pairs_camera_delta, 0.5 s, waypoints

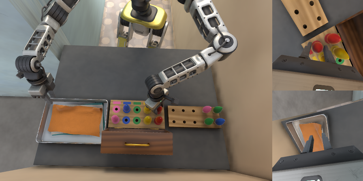R -405 39 698, -4 65 76, 1 -76 65, 28. L 113 91 732, 21 55 81, -68 68 -29, 41. Base. Camera 1561, 2 -37 -93

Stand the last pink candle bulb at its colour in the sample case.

R: position x=+0 y=+0 z=+0 | L: position x=+1 y=-10 z=-25 | base forward=+0 left=+0 turn_left=+0.0
